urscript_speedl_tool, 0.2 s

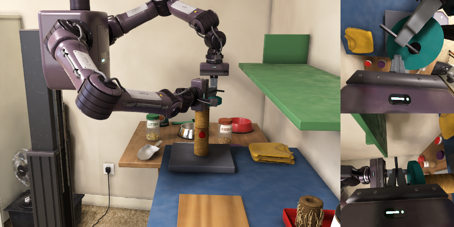R 163 256 1276, 60 0 80, 1 100 0, 6. L 172 280 1336, 0 100 0, -100 0 7, 0. Base. Camera 556, 0 26 96, 100 0 0

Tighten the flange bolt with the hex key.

speedl(in_tool([-0.007, -0.002, -0.036, -0.03, 0.73, 0.02]), a=5) # right
rq_move(255) # right
speedl(in_tool([0.000, 0.003, 0.037, 0.00, 0.00, 0.00]), a=5) # left
rq_move(254) # left
set_base([0.000, 0.000, 0.00])
